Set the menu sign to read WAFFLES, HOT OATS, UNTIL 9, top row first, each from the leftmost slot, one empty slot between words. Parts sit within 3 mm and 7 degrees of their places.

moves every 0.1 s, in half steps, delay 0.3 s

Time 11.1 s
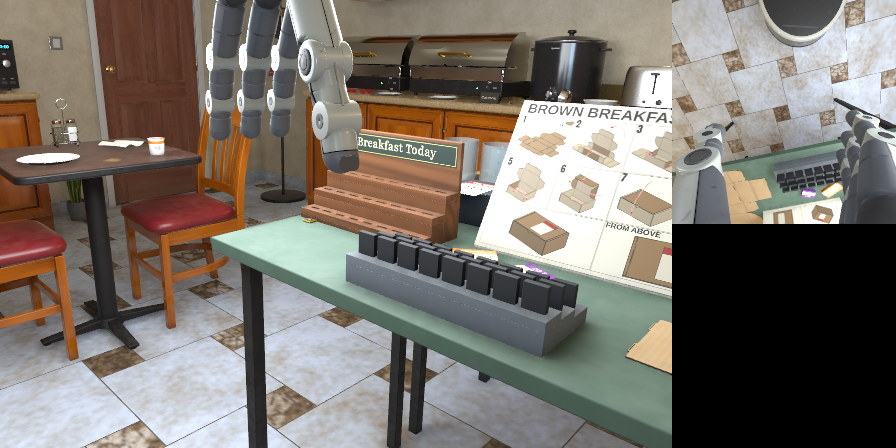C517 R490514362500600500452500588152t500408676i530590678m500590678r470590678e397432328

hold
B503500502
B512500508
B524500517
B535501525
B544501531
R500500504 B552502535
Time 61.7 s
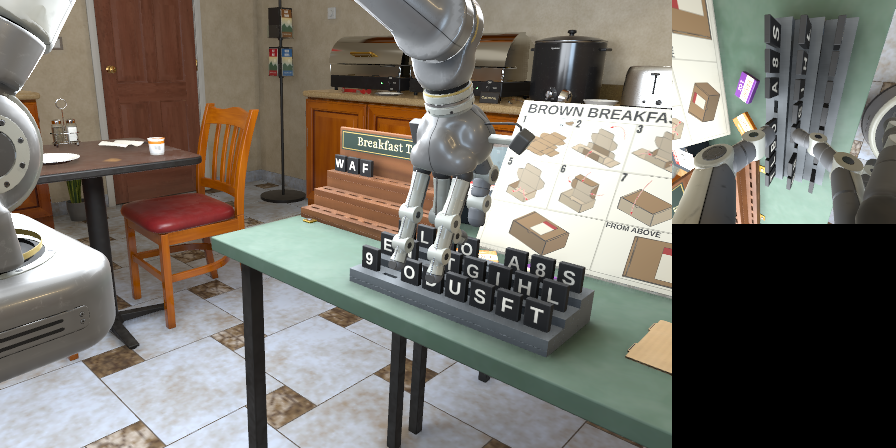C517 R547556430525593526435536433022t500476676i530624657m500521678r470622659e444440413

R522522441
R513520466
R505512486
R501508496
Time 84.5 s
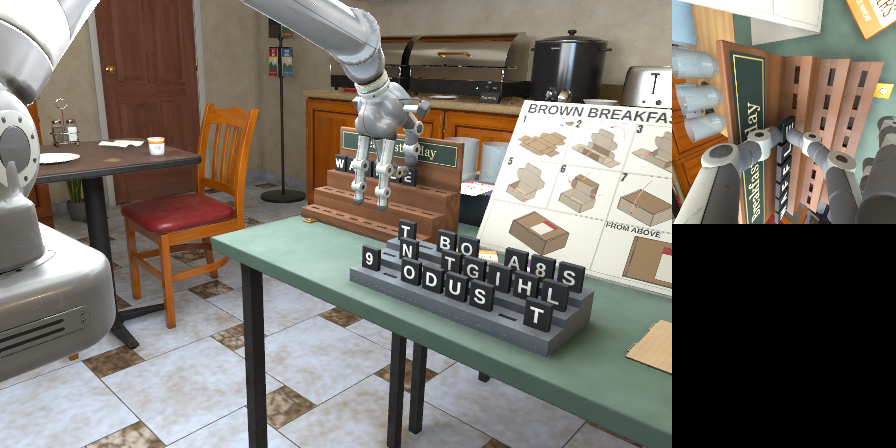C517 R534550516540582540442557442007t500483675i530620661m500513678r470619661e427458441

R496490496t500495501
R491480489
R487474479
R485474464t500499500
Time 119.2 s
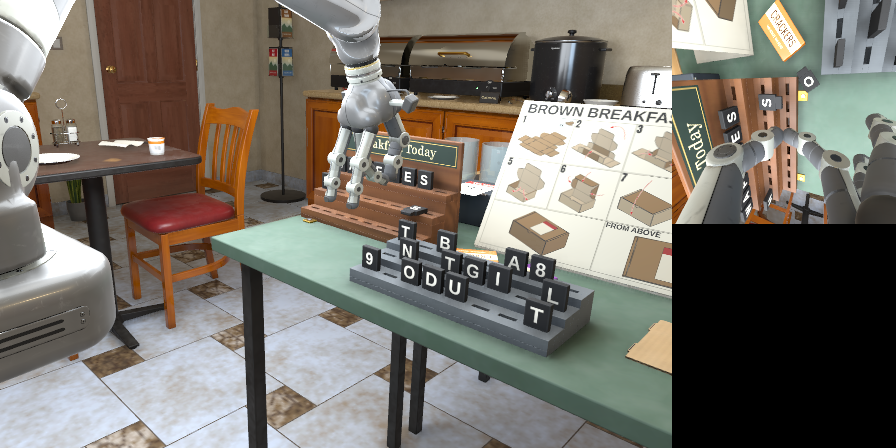C517 R522552494524595518425530441000t500488675i530610668m500507678r470610668e424453436

R512524481495532512500
R511526483495532512500e518542528
R514526483496532513500e520550532
R514528483498532514500e521552530
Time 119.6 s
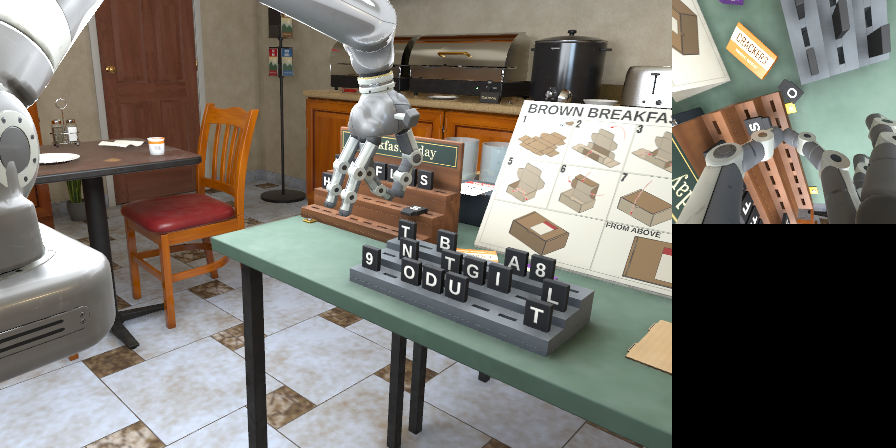C517 R524557490519598509412521458000t500487675i530610668m500507678r470610668e427460443

R512530481498532514500e525552526
R512536478499532516500t500502499e528554523
R513542480501528514500e526554522
R511542485502516507500e513550521
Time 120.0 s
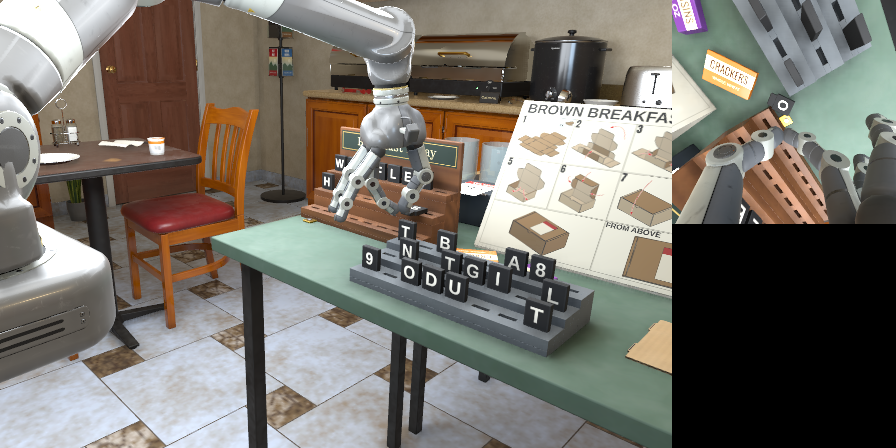C517 R527564485509600501402509484000t500488675i530610668m500507678r470610668e432471449

R504538493e499542518
R500522497500500500500
R500510500
R500508500
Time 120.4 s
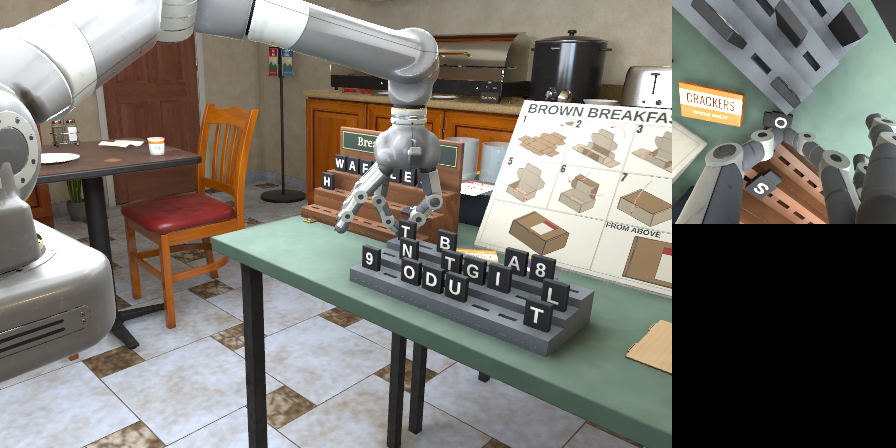C517 R530572481500600500400500504000t500487675i530610668m500507678r470610668e437483454

R499512499
R500512500
R500508500
R500510500t500503499
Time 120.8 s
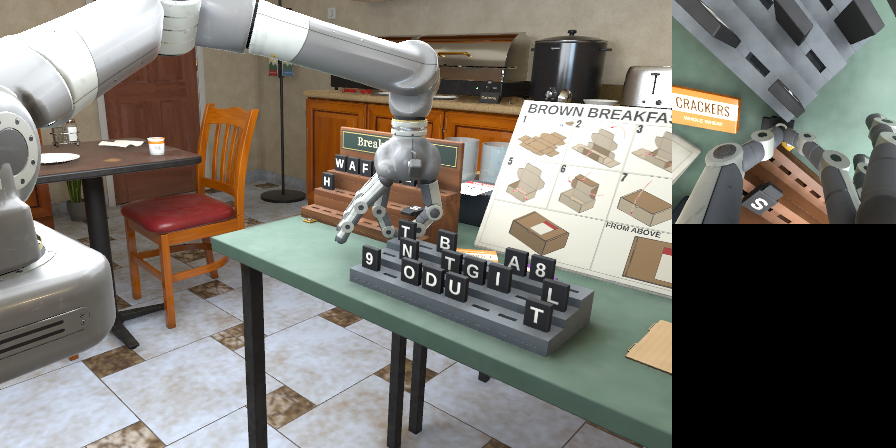C517 R530576481500600500400500504000t500487675i530610668m500507678r470610668e437486456

Rm500497499
hold
Rt500504499
R500510500m500497499
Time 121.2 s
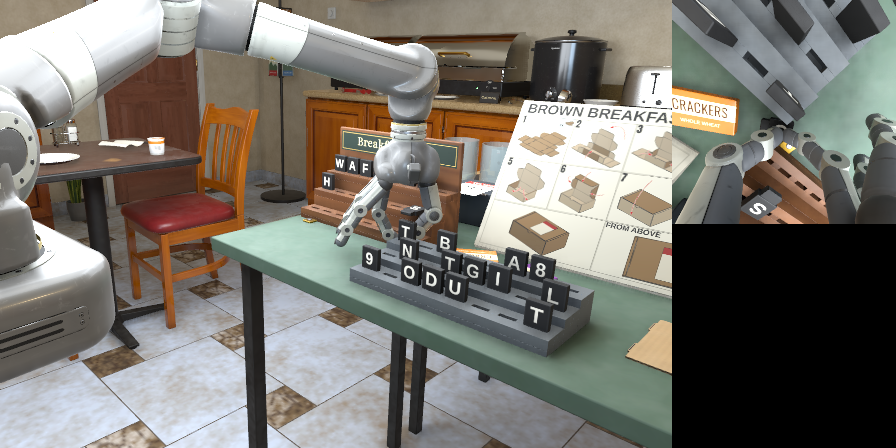C517 R530577481500600500400500504000t500487675i530610668m500507677r470610668e437486456

Rm500496499
Rt500504499
R500508500
R500506500
R497506500
R493506499
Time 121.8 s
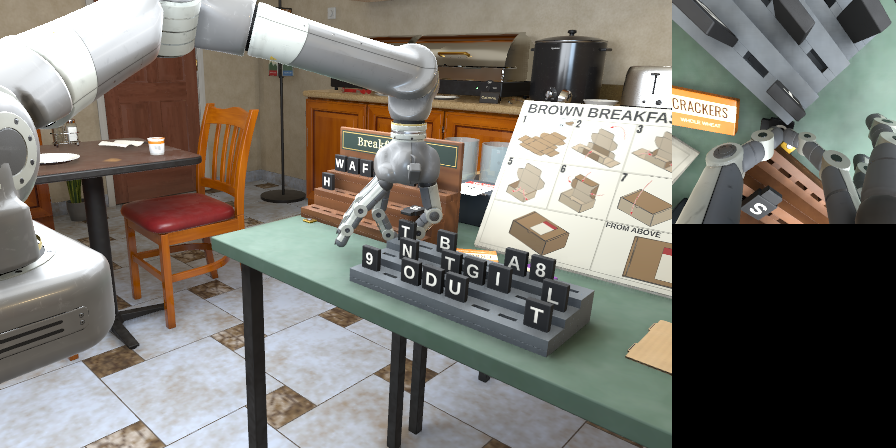C517 R530577481500600500400500504000t500488675i530610668m500507677r470610668e437486456

R487508499
R479508499
R472508498
R466510498
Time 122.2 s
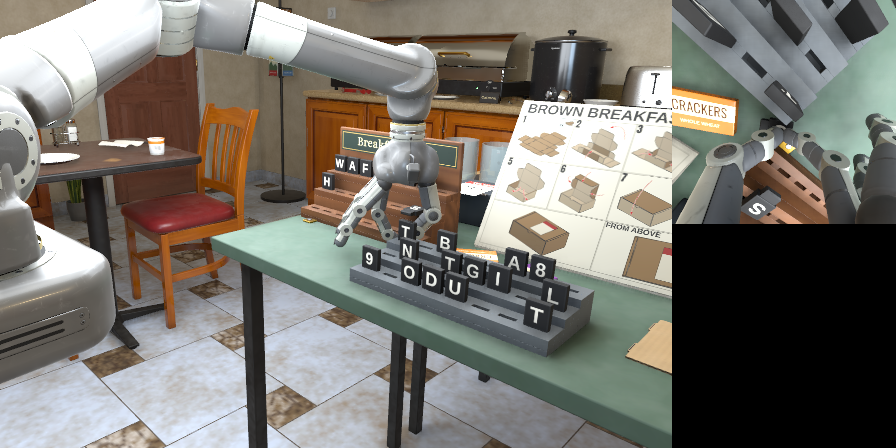C517 R529577480500600500400500504000t500488676i530610668m500507677r470610668e436486456

R463512498e462510511
R460510499e457518514
R457508499e458512510
R462502497t500504499e462498503
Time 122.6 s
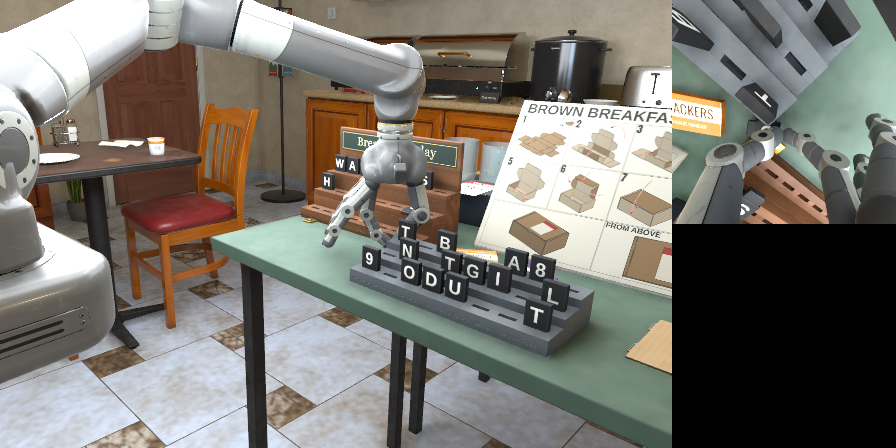C517 R523577480501600501400501504000t500488675i530610668m500507678r470610668e431484456

R463500496
R462500497
R462500497
R462498497
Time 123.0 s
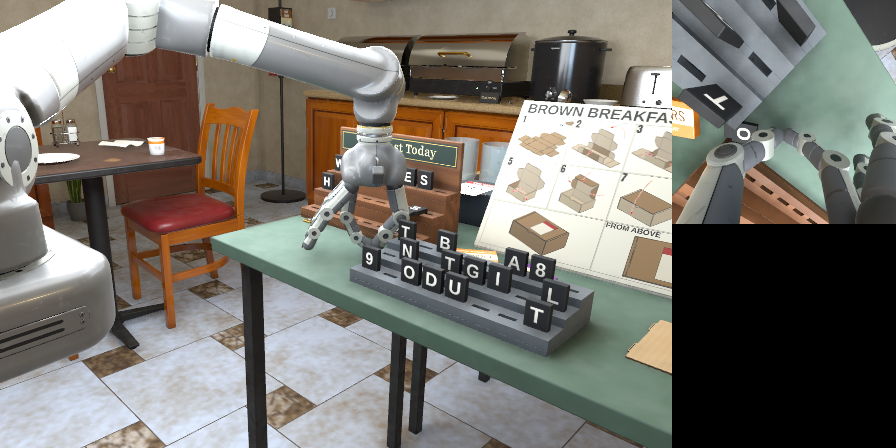C517 R514578479500600500400500504000t500488676i530610668m500507678r470610668e421486459

R462498497t500503499
R462500497
R462502497e459512503
R463500496e456524506
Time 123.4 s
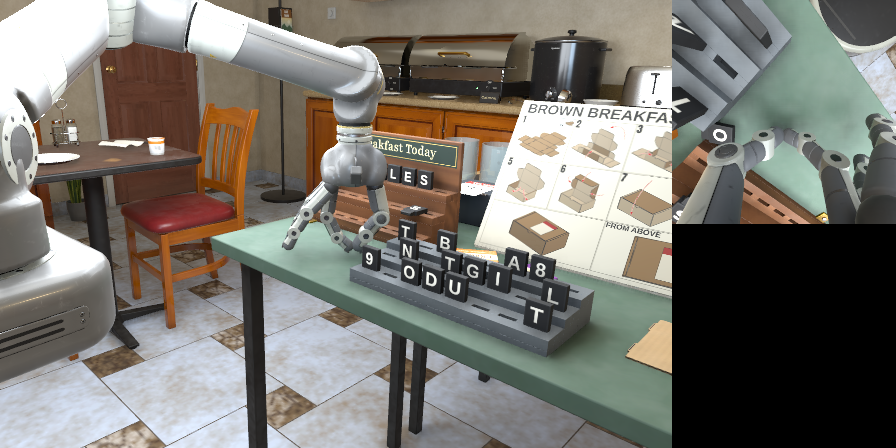C517 R506578479500600500400500504000t500488676i530610668m500507678r470610668e413484458

R465500497m500496499
R470500497
R483500498
R493500499t500502499m500496498
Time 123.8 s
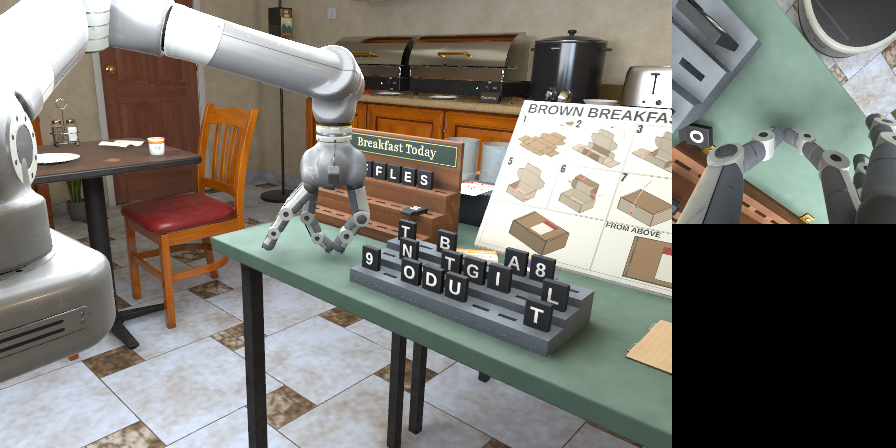C517 R497578478500600500400500504000t500488676i530610668m500507678r470610668e404486458

R497500500
hold
R500496500
R500488500
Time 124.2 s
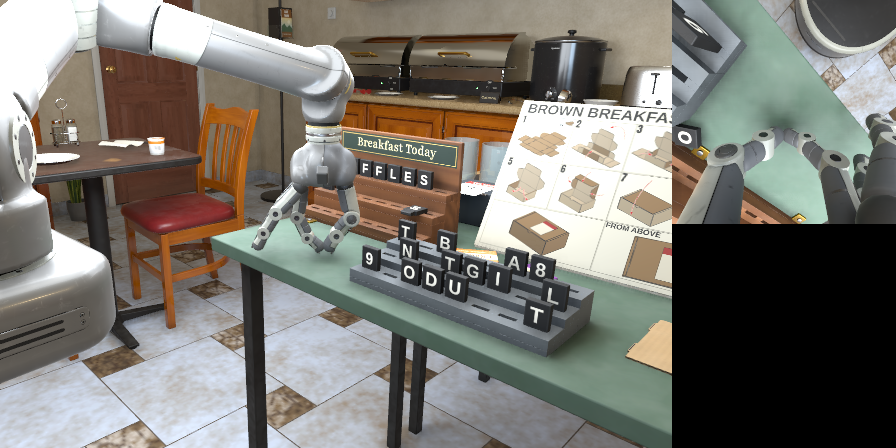C517 R494578478500600500400500504000t500488676i530610668m500507678r470610668e400485458

R500478500m500497498
R500468500
R500462500
R500462500m500497499e494494497
R500476500e496504502
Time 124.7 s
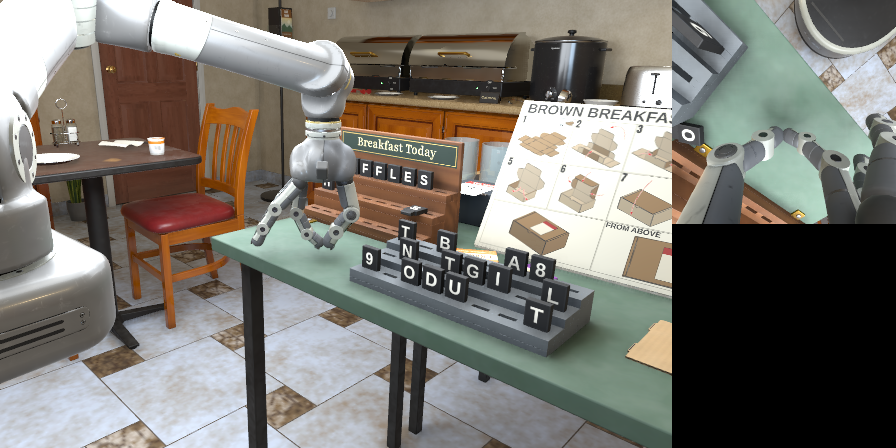C517 R494576478500600500400500504000t500488676i530610668m500508678r470610668e400484457

hold
Rt500502499
hold
R500500500t500501499m500497499r500501500
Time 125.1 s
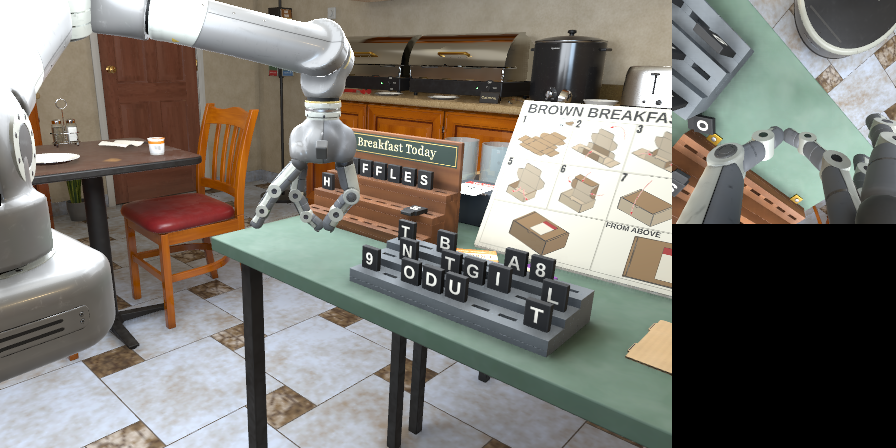C517 R493568478500600500400500504000t500488676i530610668m500508678r470610668e399482456

R500496500t500492500i500504497m500507500r500505497
R503494500t500479500i500510493m500523501r500510492
R506490500t500470500i500514490m500532501r500512490
R513490501t500474500m500528500r500510491
R524494501m500516500
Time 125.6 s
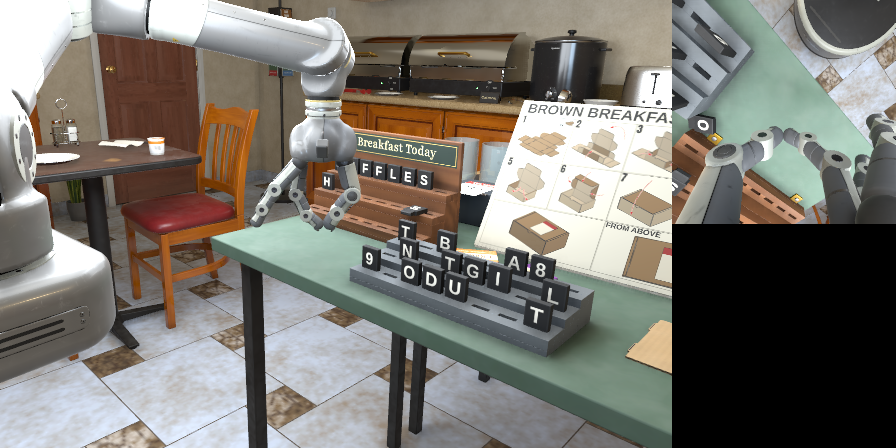C517 R494568478500600500400500504002t500485676i530612666m500510678r470613667e399482456

R534498502t500493500r500503498
R544500503500502500500m500501500
R550500502
R557500504500504500500
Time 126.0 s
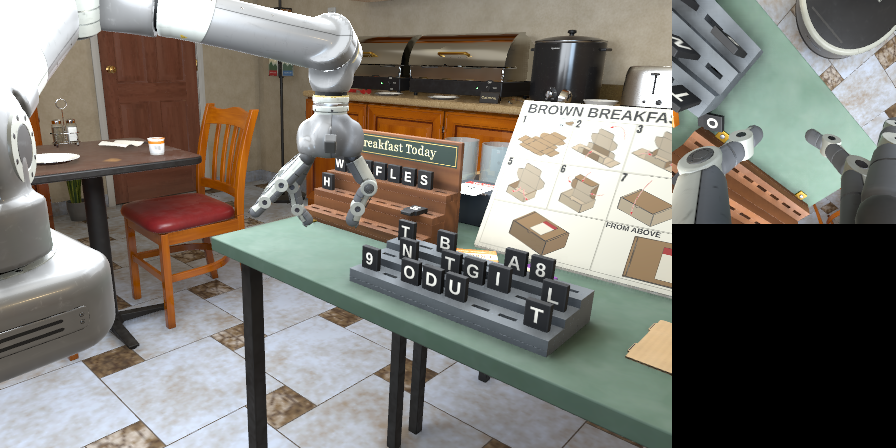C517 R498566478500600500400500504059t500458676i530625657m500540678r470624657e402481456

R565502503501506501500
R571504503501508501500
R577506503501510501500
R572512504501508501500
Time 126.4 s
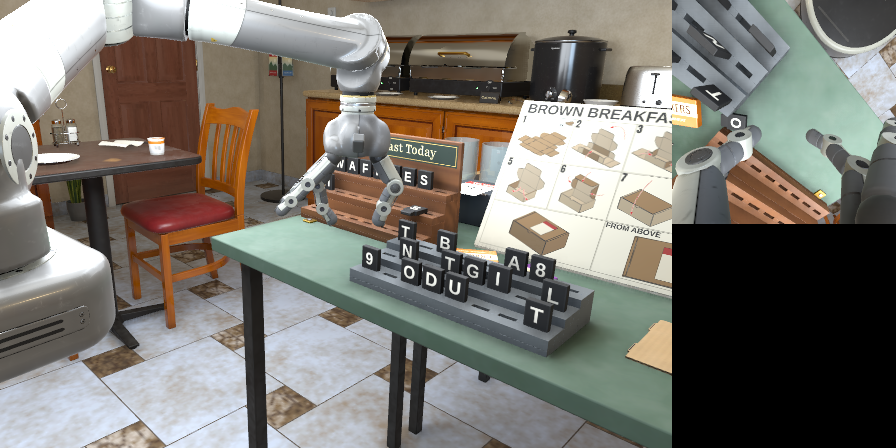C517 R509566479499600499400499507060t500457676i530625657m500541678r470625657e413483458

R567518505501506501500
R547522503
R526526502
R510522501
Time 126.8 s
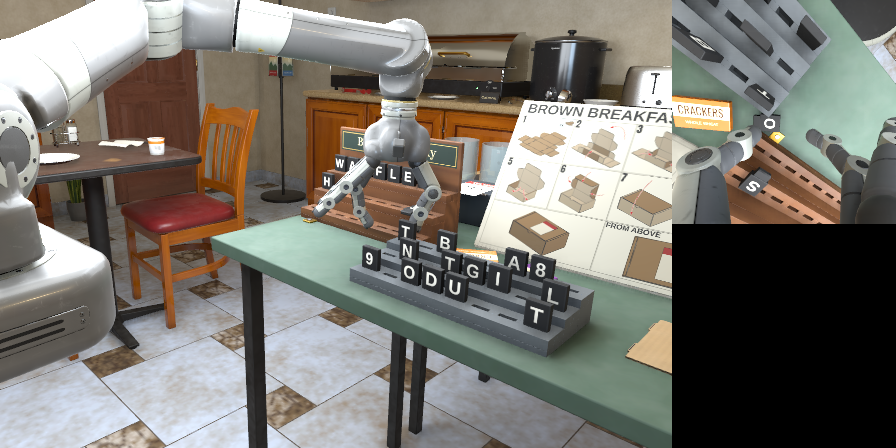C517 R526569480497600499401497513060t500457676i530625657m500541678r470625657e430488458

R503516500
R500510500
hold
R500502500
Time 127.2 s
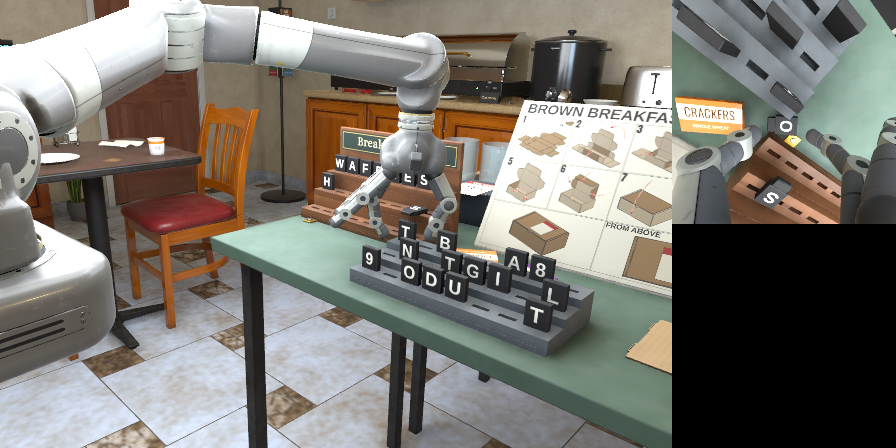C517 R531574480497600500401497514060t500457676i530625657m500541678r470625657e438492458

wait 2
R499500499
R497510500
R497518503
R497522503
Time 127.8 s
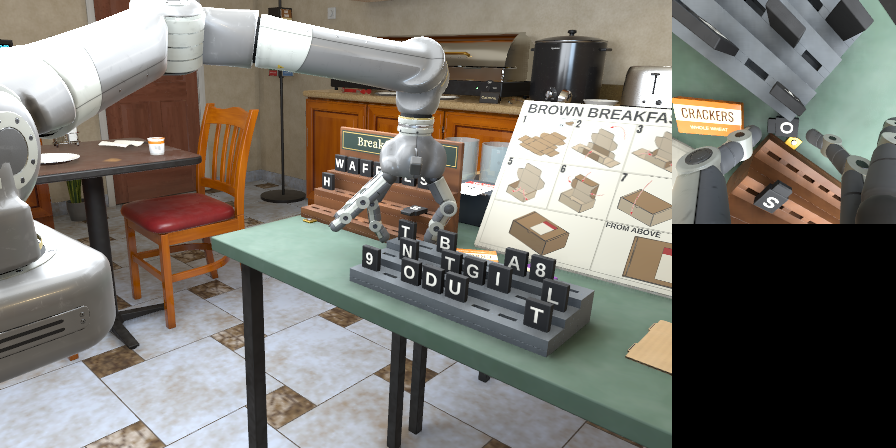C517 R531575480497600500401497514060t500457676i530625657m500541678r470625657e438493458

R500518500
R500514500
R500510500
R500506500
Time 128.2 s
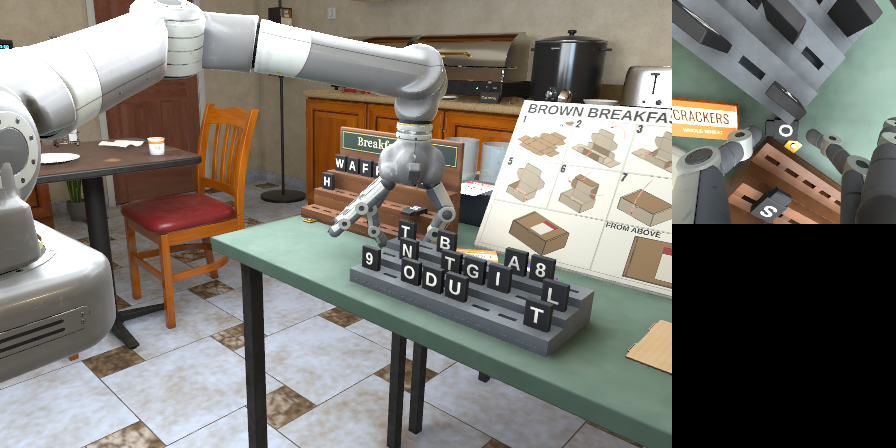C517 R531578481497600500401497514060t500457676i530625657m500541678r470625657e437495459

R500506500t500501500
hold
hold
R499502501t500505500m500494499
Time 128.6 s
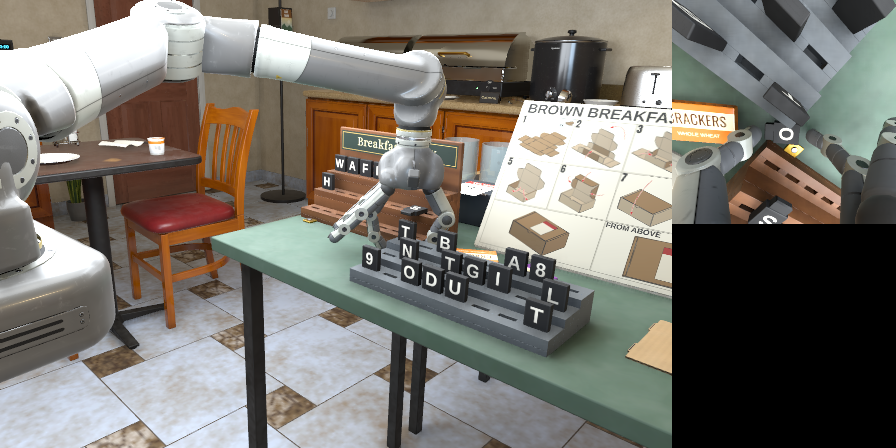C517 R531580480498600500401498513060t500458676i530625657m500541678r470625657e437496459

R499500501
Rm500495500
R499500499t500505500m500495500
Rt500505500m500496500
R500500500t500505500m500495500
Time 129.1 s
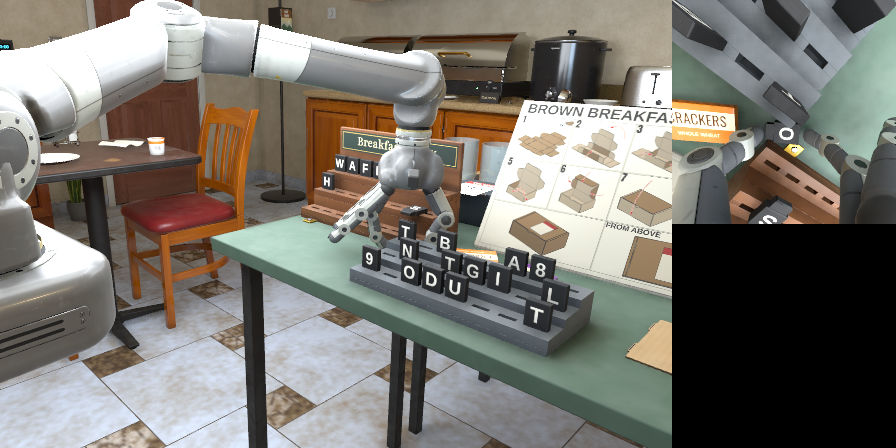C517 R531580481498600500401498514052t500461676i530625657m500536678r470625657e437496459

Rt500505500m500495500
Rt500505500m500495500
Rt500501500m500498500
Rt500502499i500497502m500496499r500497503
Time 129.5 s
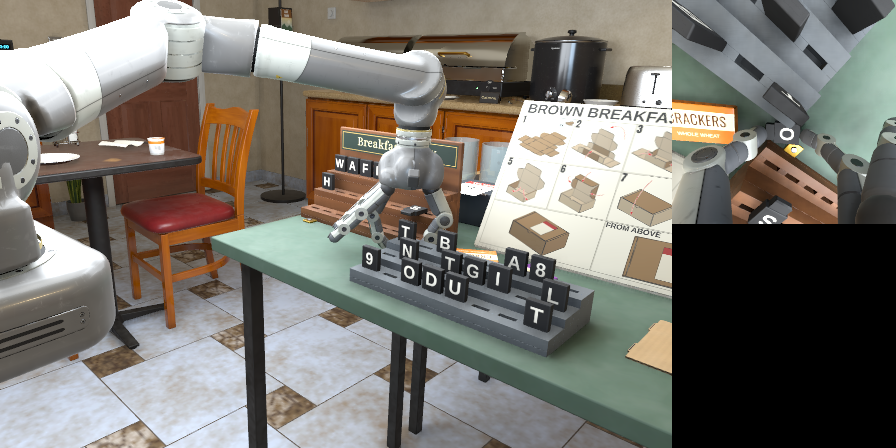C517 R531580480498600500401498513043t500465676i530625657m500532678r470625657e437496459

Ri500495504r500495504
Rt500504499i500495504m500494499r500494505
Ri500498502m500495499r500495504
R497500500r500494505
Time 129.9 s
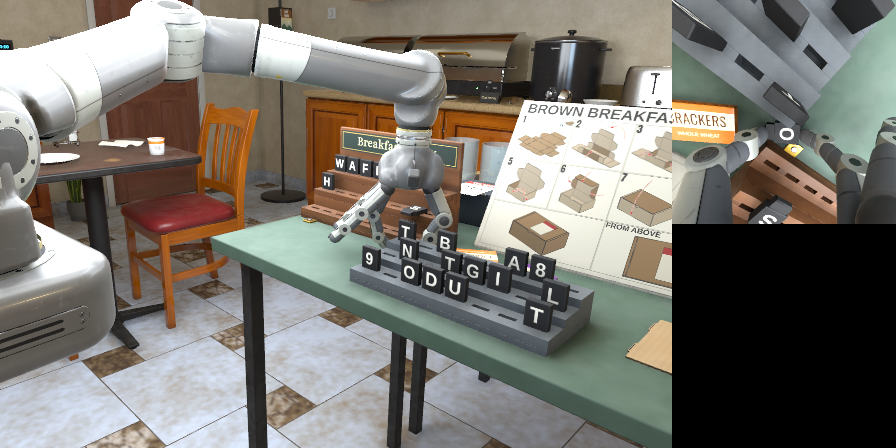C517 R531580480497600500401497514041t500466676i530622660m500531678r470624658e437496459

R493500499
R487502499
R480502501
R475502501r500501499
